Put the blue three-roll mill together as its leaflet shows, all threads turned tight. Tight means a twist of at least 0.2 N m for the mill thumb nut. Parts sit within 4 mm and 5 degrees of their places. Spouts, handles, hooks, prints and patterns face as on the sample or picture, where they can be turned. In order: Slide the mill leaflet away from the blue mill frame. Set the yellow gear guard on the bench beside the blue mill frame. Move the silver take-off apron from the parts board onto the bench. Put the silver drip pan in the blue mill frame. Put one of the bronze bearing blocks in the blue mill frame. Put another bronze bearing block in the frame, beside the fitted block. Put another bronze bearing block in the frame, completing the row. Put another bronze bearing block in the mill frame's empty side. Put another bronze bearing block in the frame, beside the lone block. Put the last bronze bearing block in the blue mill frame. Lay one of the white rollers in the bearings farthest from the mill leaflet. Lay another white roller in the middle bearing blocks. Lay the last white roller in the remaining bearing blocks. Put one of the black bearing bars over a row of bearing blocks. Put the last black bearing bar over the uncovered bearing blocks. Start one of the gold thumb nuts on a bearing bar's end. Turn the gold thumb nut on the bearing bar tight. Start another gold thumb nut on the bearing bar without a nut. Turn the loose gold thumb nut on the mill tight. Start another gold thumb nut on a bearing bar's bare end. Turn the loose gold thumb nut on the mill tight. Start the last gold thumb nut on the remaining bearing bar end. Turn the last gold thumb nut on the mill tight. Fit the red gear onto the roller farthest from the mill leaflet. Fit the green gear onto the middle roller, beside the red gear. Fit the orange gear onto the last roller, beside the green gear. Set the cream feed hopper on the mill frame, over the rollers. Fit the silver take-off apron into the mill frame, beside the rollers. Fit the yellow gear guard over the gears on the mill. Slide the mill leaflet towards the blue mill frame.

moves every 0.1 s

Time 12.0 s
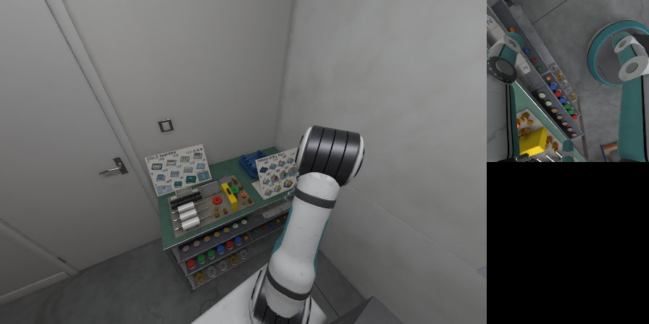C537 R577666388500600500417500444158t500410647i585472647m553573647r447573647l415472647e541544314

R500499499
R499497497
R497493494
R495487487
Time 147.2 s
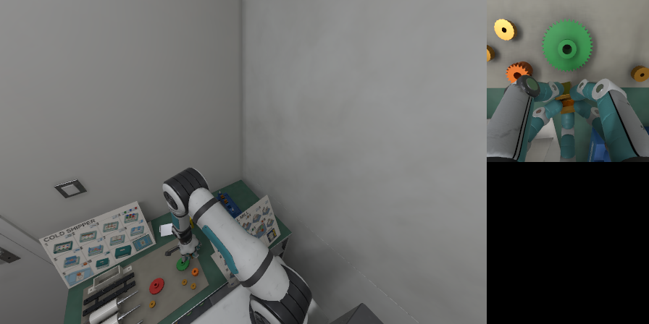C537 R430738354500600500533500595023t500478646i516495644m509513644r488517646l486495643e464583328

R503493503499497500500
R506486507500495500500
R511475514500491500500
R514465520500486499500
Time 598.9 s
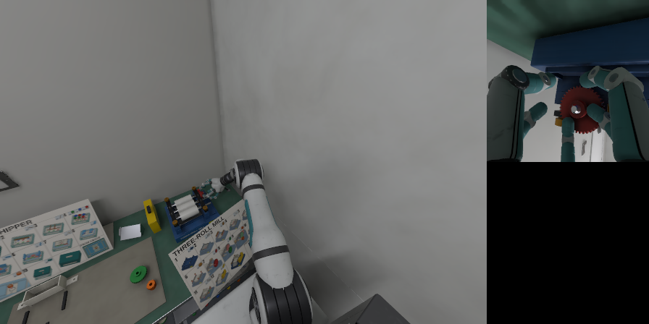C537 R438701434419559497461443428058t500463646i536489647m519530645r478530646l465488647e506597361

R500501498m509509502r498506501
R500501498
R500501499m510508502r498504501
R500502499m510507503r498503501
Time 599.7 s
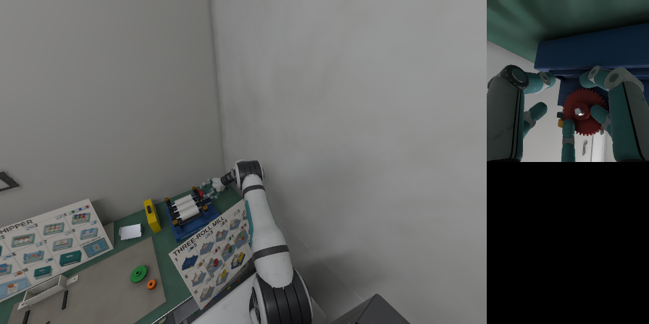C537 R439702436419559497461443428066t500462646i536489647m522536647r476535647l464488647e506599362

R501504499m509499501r502496499
Rm509498501
Rm508496501
Rm508495500
Rm508494500
R501502498m508492500
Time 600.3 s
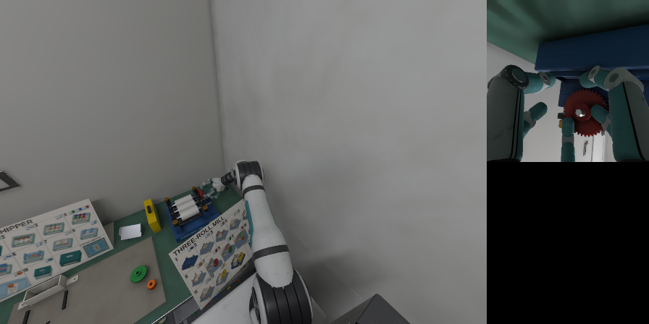C537 R439702437420559497461442428064t500462646i536489647m522537648r478531646l464488647e507600362

R503502499m508492500
R507502501t500498500i503499500m510493499r499501500l497499500
R513500504t500494500i506498500m513497499r497504500l494498500
R516496505503500499500t500491500i509497500m516501498r495507500l491497500
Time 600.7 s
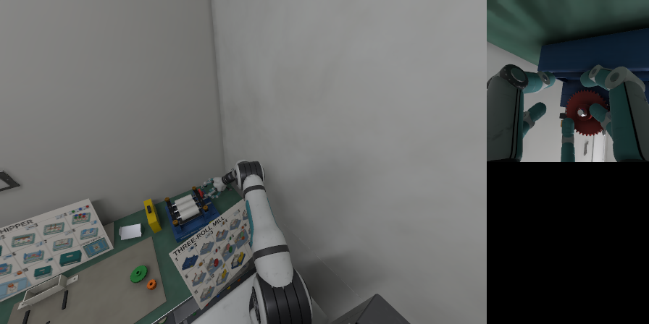C537 R442702438420560497460443428064t500460646i538488647m524531647r477532646l462488647e508600362

R511486498505502498500t500490500i510497500m516508499r493509500l490497500
R502474489507504496500t500489500i511496500m507513499r493510500l489496500
R492466478508504493500t500489500i511496500m500513500r493510500l489496500
R484461471510504492500t500489500i512496500m502513500r493510500l488496500
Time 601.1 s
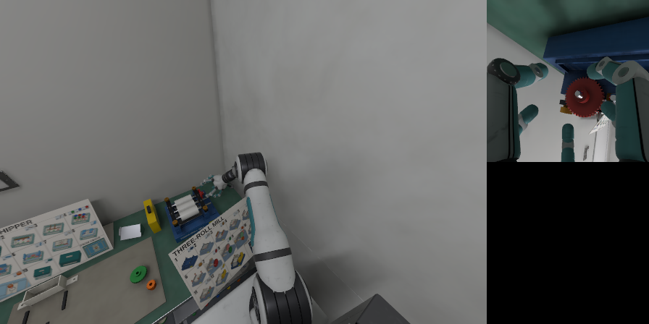C537 R443693434424564507453452426092t500447646i550484647m537541646r469543647l450484647e507584356

R480459468512505491500t500489500i512496500m502512501r493510500l488496500
R480459467513504490500t500489500i512496500m504510500r493510500l488496500
R480459466514502490500t500488500i511496500m504510500r493510500l489497500
R480462465514501490500t500488500i511497500m505509500r493509500l489497500
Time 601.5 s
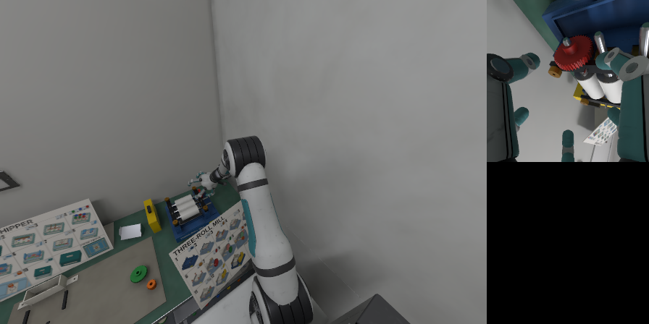C537 R434675421434571525444476421118t500433647i564479647m540554647r461554647l436479647e503560336

R479470463513501489500t500492500m504507500
R476479460512499489500
R474488457511497488500
R474495457510497488500
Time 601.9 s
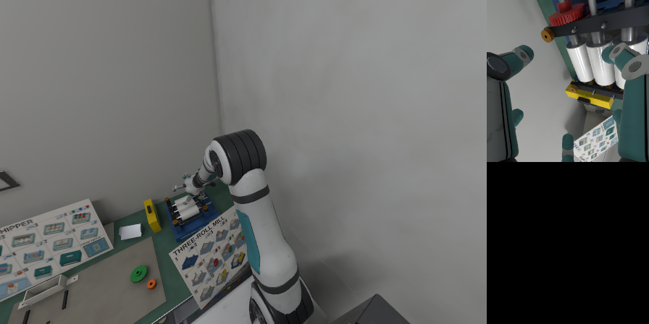C537 R424666403447575539442501418133t500425647i571477647m544561647r456560647l429477647e499548318

R480498467508497491500
R489500481505498495500
R494500488503498497500
R495499489502498498500
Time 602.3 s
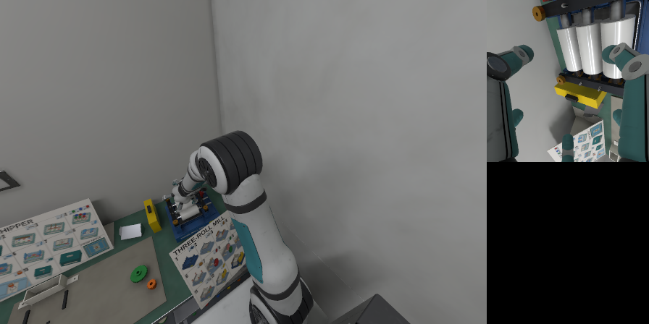C537 R418665393453577544446515417134t500425647i571477647m544561647r456560647l429477647e496546311

R495500487502499497500
R494500487503499497500
R493499488503498497500
R493499487504498497500
